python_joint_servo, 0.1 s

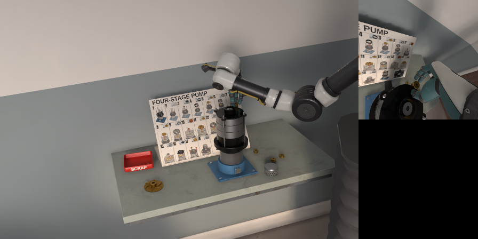R joints 37 13 73 -29 -109 84, 501 -437 281, 1 0 -100, -20 -98 0, 27, tips 15 25 125, 24 67 126, 6 68 125, -10 41 66, -22 39 59. Torso joints 446. Base. Camera 259 943 880, 30 -85 -43, -95 -29 -9
arm.servo_j([0.637, 0.224, 1.269, -0.498, -1.910, 1.466])
arm.gripper.move(0.027)
arm.move_thumb(0.015, 0.025, 0.125)
arm.move_index(0.024, 0.067, 0.126)
arm.move_middle(0.006, 0.068, 0.125)
arm.move_ring(-0.010, 0.041, 0.066)
arm.move_little(-0.022, 0.039, 0.059)
torso.move(0.446)
base.move(0.000, 0.000, 0.000)

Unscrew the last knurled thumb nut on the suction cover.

arm.servo_j([0.639, 0.223, 1.266, -0.498, -1.909, 1.464])
arm.gripper.move(0.025)
arm.move_thumb(0.015, 0.029, 0.125)
arm.move_index(0.024, 0.064, 0.126)
arm.move_middle(0.006, 0.065, 0.125)
arm.move_little(-0.021, 0.039, 0.059)
